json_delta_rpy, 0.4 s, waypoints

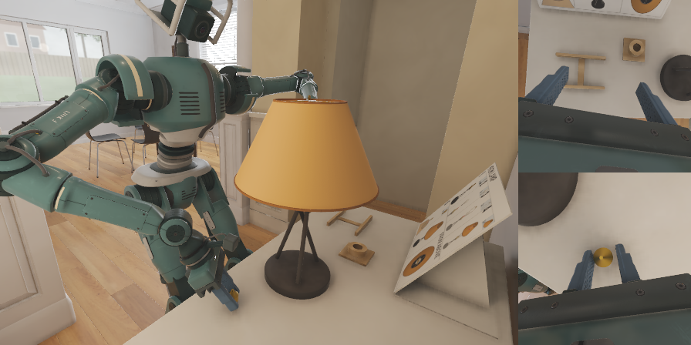R 448 -221 23, 39 35 -85, 65 -76 -1, 33. L 458 276 220, 56 -8 -83, -15 -99 0, 100. Base. Camera 786 -558 473, -59 74 -31, 78 63 2

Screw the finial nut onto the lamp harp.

{"right": {"position": {"x": 0.0, "y": 0.0, "z": 4.8}, "grip": 0.18}, "left": {"position": {"x": 0.0, "y": 0.1, "z": 0.2}}, "base": {"forward": 0.1, "left": 0.0, "turn_left": 0.0}}
